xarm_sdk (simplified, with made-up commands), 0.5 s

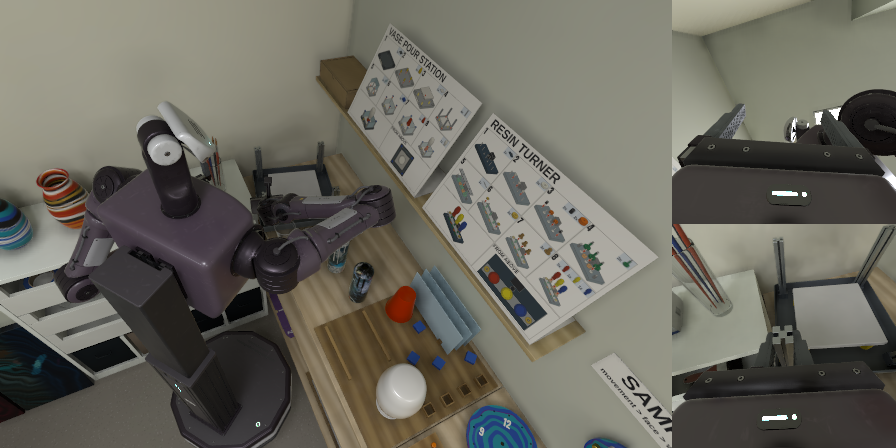R 449 76 164, 63 53 -57, 65 -76 1, 24. L 229 185 429, 0 0 100, -95 32 0, 110. Base. Camera -297 -481 1174, 59 22 -78, 45 -89 9
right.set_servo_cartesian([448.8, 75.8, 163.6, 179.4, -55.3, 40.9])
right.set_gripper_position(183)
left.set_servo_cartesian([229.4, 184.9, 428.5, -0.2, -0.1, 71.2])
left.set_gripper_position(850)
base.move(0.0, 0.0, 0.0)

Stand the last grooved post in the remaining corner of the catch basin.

right.set_servo_cartesian([449.0, 75.6, 146.5, 179.2, -54.8, 41.0])
right.set_gripper_position(0)
left.set_servo_cartesian([230.3, 185.1, 428.4, -0.2, -0.1, 71.2])
base.move(0.0, 0.1, 0.0)
